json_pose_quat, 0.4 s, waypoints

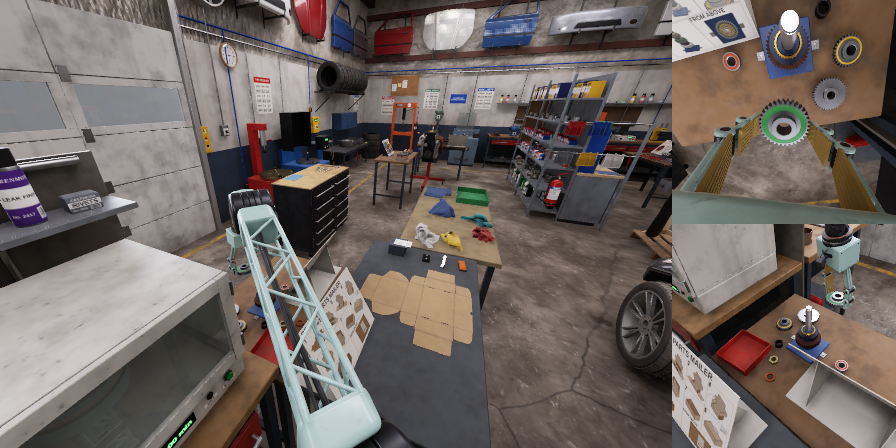R 910 -714 204, 17 -5 -98, 34 94 1, 93. Camera 17 125 989, 36 -83 -43, -92 -40 0
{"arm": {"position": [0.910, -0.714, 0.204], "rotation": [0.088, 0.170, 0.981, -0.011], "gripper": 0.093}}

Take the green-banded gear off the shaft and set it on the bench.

{"arm": {"position": [0.931, -0.719, 0.081], "rotation": [0.097, 0.191, 0.977, -0.020], "gripper": 0.080}}
